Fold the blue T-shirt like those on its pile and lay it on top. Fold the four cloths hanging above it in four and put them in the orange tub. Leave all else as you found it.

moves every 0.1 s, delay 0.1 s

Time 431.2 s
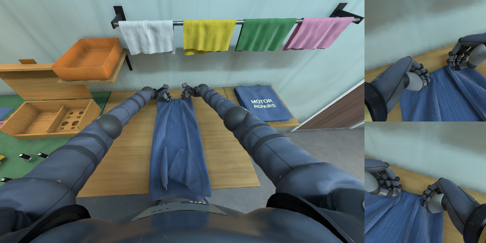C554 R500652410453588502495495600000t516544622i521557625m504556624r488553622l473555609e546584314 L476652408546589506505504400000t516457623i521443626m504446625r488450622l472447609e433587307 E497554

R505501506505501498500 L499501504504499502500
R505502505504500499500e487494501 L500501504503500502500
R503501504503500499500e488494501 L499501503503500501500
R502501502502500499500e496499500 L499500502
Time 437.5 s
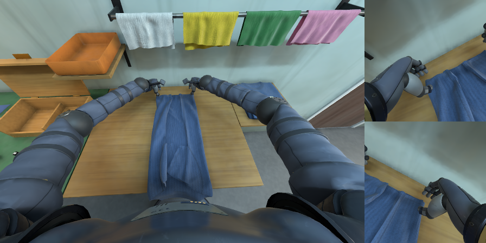C554 R513632410479596518495480598035t515522624i521572625m504572626r488572621l472574609e574576315 L459632408519596520505520402036t515478624i521428625m504428625r488427622l472426609e411579305 E497554

Re505511502 Le494512501
Re505511502 Le494512501
Re505511502 Le495512501
Re504511502 Le496512501
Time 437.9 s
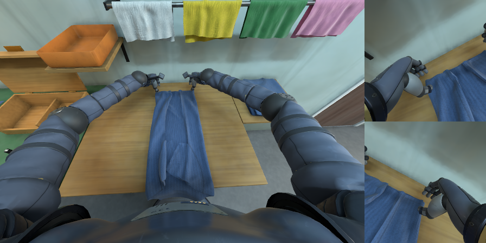C554 R513624411479596518495480598035t515522624i521572625m504572626r488572621l472574609e576571316 L459624408519596520505520402036t515478624i521428625m504428625r488427622l472426609e409575305 E497554

Re503511501 Le496511501
Re503511501 Le496510501
Re503510501 Le497510501
R500500500e502508501 Le498509501
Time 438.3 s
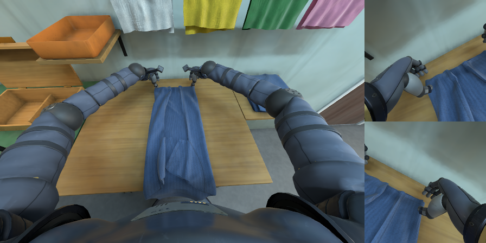C554 R513615410479596518495480598035t515522624i521572625m504572626r488572621l472574609e577568316 L459615408519596520505520402036t515479624i521428625m504428625r488427622l472426609e407572306 E497554

Re501507501 L501500500e498508501
Re501506501 Le498507501
hold
R500501500
